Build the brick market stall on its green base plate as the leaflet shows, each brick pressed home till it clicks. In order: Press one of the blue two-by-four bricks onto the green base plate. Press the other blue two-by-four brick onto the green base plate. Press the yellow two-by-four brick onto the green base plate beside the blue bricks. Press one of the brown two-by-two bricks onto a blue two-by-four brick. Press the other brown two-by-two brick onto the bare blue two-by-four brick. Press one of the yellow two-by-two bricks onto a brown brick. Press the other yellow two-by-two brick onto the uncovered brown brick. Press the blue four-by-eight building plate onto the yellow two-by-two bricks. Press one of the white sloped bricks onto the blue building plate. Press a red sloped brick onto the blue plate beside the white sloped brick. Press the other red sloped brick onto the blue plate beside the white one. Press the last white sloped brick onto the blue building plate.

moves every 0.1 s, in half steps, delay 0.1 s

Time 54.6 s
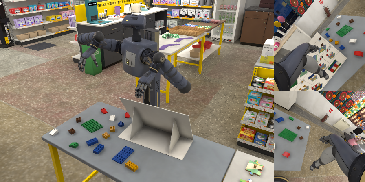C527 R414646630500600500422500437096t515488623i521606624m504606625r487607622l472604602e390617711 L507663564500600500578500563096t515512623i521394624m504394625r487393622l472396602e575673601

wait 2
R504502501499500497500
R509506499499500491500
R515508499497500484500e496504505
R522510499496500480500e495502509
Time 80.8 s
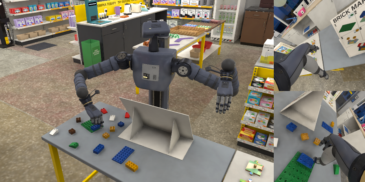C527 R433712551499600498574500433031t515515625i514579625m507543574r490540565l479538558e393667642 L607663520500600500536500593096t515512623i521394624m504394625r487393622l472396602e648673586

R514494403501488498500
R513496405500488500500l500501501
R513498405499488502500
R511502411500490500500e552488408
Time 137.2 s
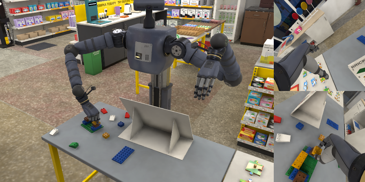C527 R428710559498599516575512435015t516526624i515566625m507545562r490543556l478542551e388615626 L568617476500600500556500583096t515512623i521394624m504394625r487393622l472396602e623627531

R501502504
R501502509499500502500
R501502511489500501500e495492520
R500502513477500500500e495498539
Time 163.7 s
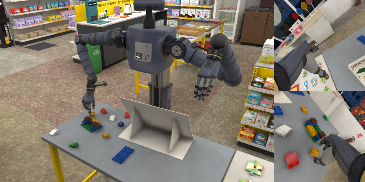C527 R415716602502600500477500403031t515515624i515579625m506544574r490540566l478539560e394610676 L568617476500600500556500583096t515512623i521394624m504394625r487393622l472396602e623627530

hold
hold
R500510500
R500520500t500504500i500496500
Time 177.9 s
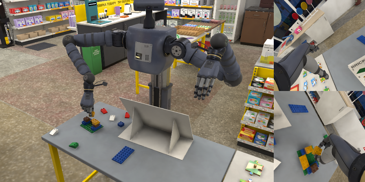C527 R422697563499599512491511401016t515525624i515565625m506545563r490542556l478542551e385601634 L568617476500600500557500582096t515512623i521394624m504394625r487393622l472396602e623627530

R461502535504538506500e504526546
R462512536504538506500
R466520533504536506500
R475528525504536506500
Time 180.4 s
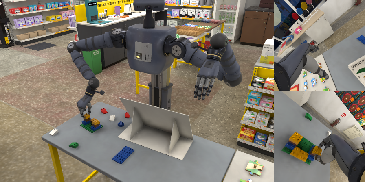C527 R410711577498600503433501425016t515525624i515565625m506545563r490542556l478542551e387616648 L568617476500600500557500583096t515512623i521394624m504394625r487393622l472396602e623627531

hold
hold
R500510500t501523493i504477491
R500516500t502528491i505472489
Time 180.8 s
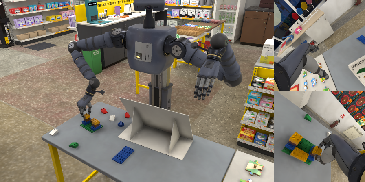C527 R410711577499600500433499425016t515525624i515566625m506545563r490542556l478542551e387617650 L568617476500600500556500583096t515512623i521394624m504394625r487393622l472396602e623627531

R500522500t502529490i505472489
R500526500
R500530500t503529490i503472488
R500532500
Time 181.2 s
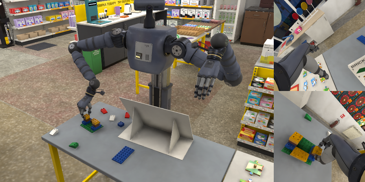C527 R410712577498600500433499426015t515525624i517565625m506545563r490542556l478542551e388618649 L568617477500600500557500582096t515512623i521394624m504394625r487393622l472396602e623627531

R500532500
hold
hold
hold
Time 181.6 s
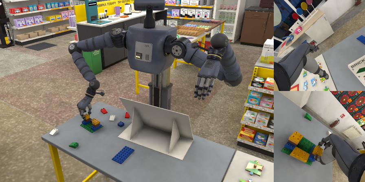C527 R410713577498600499433498426016t515524624i520564625m506545563r490542556l478542551e388618649 L568617477500600500557500582096t515512623i521394624m504394625r487393622l472396602e623627531

R502506501t501515496i499485495
R502492501t501500500i500499500e497490501
R500490500t500498500i501501500e498490499
R500488500t500498500i501502500e500494500
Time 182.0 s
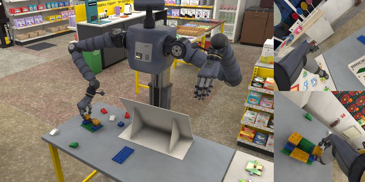C527 R410713577499600500433499426018t515523624i519564625m506545563r490542556l478542551e388618649 L568617476500600500556500583096t515512623i521394624m504394625r487393622l472396602e623627531

Rt500498500i501503500e500496500
R500492500t500493500i499509500m500499503r500499502l500499501
R500488500t500494500i497510500m500499506r500497503l500498504
R500478500t500496500i496508500m500500506r500499506l500499503
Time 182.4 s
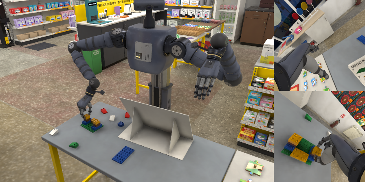C527 R410711577499600500433499425024t515519624i521570625m506545563r490542556l478541552e387616649 L568617476500600500556500583096t515512623i521394624m504394625r487393622l472396602e623627531

R498466499t500499500i496504500m500500506r500499504l501499506
R500458500m500499505r500500503l501499504
R500464500m500499504r500500502l501499504
R500474500r500500502
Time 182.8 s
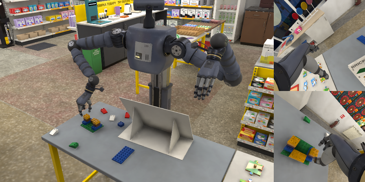C527 R410704577499600500433499425031t515515624i516578625m506544572r490540562l479539558e387614652 L568617476500600500556500583096t515512623i521394624m504394625r487393622l472396602e623627531

R500486500r500500502l500500501
Rm500500501r500500502
Rr500500502
hold
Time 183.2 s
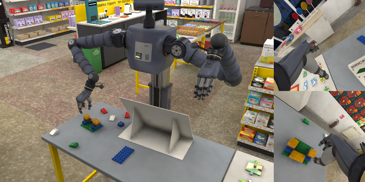C527 R410701577499600500433499425031t515515624i515578625m506543574r490540565l479539559e387612654 L568617476500600500557500583096t515512623i521394624m504394625r487393622l472396602e623627531

hold
Rt500498501i499505501
Rt500489501i499514501
Rt500481500i500518500
Rt501478499i501521498
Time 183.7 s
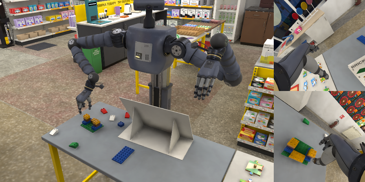C527 R410701577499600500433499425043t515508625i514588626m506543574r490540566l479539559e387612654 L568617476500600500557500583096t515512623i521394624m504394625r487393622l472396602e623627531

Rt501484498
hold
Rt500497499
hold
hold
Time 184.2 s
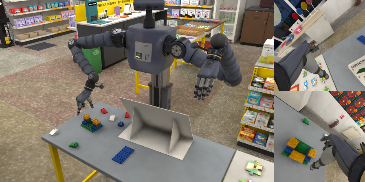C527 R410701577499600500433499425072t515488623i516605624m506543574r490540566l479539559e387612654 L568617476500600500556500583096t515512623i521394624m504394625r487393622l472396602e623627531

hold
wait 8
R503494486500494500500t500504501i500497501
R507488468500488500500t500516502i500485501
R512490447500478500500t500517499i500483498e493494459
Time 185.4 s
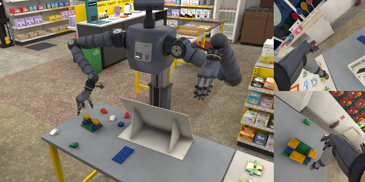C527 R410700576499600500436499424068t515490623i516603625m506543574r490540566l479539559e387612653 L568617476500600500556500583096t515512623i521394624m504394625r487393622l472396602e623627531

R516498434500470500500t500513495i500487494e493496445
R519506420500466500500t500510488i500493490e493496432
R520510416501464498500t499503494i499496492
R521510414501464498500t499504493i499496492
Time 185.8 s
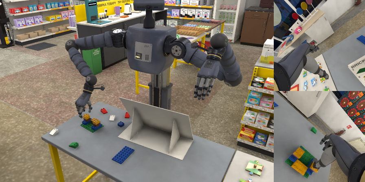C527 R414700561499600500454500411039t516510616i516583617m506543574r490540566l479539559e386611642 L568617476500600500556500583096t515512623i521394624m504394625r487393622l472396602e623627531

R521512412500464500500t500504497i500498499
R525512414498462499500t501508497i501494500m500500498r500500498l500500499
R528514417498462499500t500501499i500499499m499500500r499500500l501500500e513492418
R534514419498464499500t500503499i500496498m500500499r500500499l500500499
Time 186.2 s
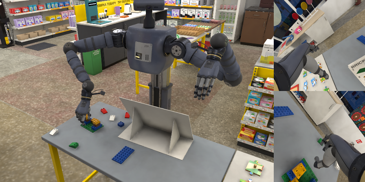C527 R418703545499600500476500403032t515514612i515580614m506543574r490540566l479539559e387611626 L568617476500600500556500583096t515512623i521394624m504394625r487393622l472396602e623627531

R540514421500464500500t500506499i501494498m500500497r500500497l501500497
R548514428500464500500t500498498i500502499m500500501r500500501l500500501
R554514430500464500500t500498500i500502500m500500501r500500501l500500501
R560516436501464498500t500495499i499505500m500500502r500500502e546486408
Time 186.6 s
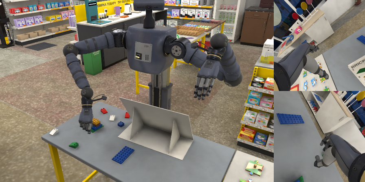C527 R428706526499600500506500400029t515517610i516577611m506543573r490540565l479539559e392609607 L568617476500600500556500583096t515512623i521394624m504394625r487393622l472396602e623627531

R565514440498464499500i500503499l500500501e555480407
R571514448498464499500e563478409
R576514452498464499500e569480414
R578514457500464500500e579480417
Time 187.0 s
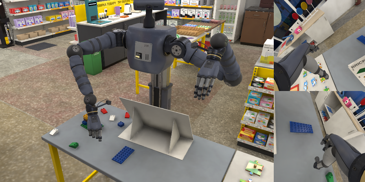C527 R443710514500600500533500406034t515514610i516580610m506543574r490540566l478539560e404605587 L568617476500600500556500583096t515512623i521394624m504394625r487393622l472396602e623627531

R576512463500464500500
R563510469498470499500
R549510479498478499500e553504463
R539510484500482500500e535514478
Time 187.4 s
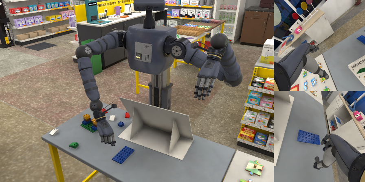C527 R458712506500600499554499416034t515514610i516581610m506543574r490540566l478539560e421602571 L568617476500600500556500583096t515512623i521394624m504394625r487393622l472396602e623627530

R539512484500482500500e526526486
R550518477501474498500e532540486
R558522473501468498500e544548481
R555526476500466500500e548552483
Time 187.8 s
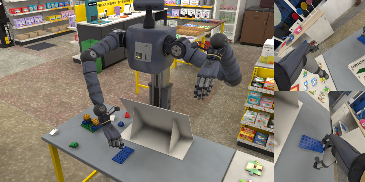C527 R468715502501600500568499427034t515514610i516581610m506543574r490540566l478539560e428607567 L568617476500600500557500583096t515512623i521394624m504394625r487393622l472396602e623627531

R541526480499468502500e538554494
R525522489498474499500e526550498
R510518495498482499500e516538503
R503510499e508520501
